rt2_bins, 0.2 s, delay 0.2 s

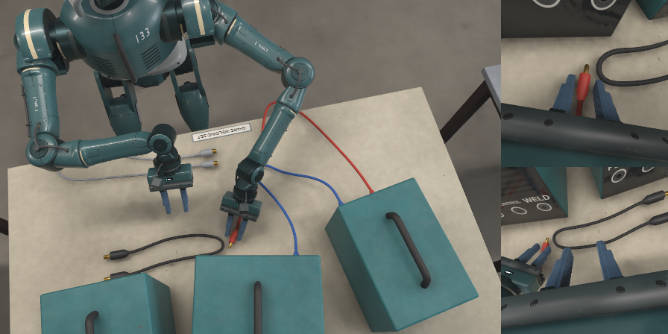R 533 52 171, 62 -6 -78, -9 -100 0, 36. L 604 187 25, 64 -39 -66, -52 -86 0, 28. Base. Camera 899 196 1323, -35 6 -93, 21 98 -2

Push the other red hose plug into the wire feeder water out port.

0 128 128 128 128 128 128 171 128 128 127 128 128 128 190 128 128 128
